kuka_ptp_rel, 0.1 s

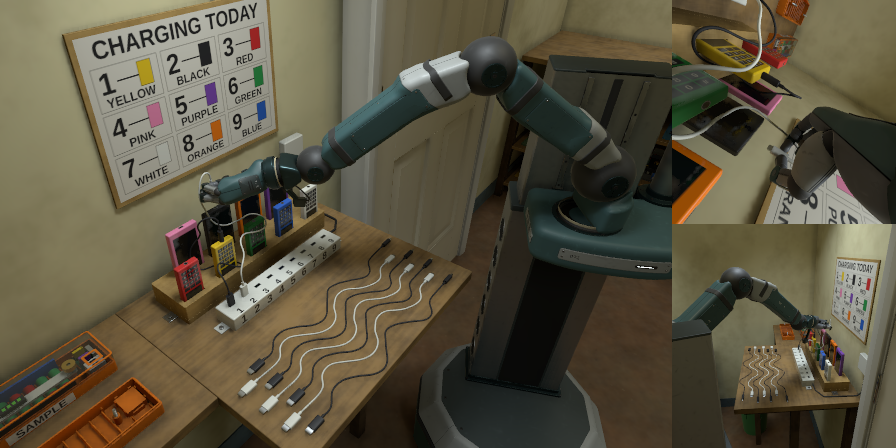R joints 77 45 83 -27 -80, 212 -778 208, -40 -88 -26, 91 -42 1, 1, tips 17 34 107, 18 56 109, 7 45 64. Torso joints 594. Base. Camera 1011 -327 749, -79 -18 -59, -22 98 0

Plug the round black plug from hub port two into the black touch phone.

GRIP(0.0)
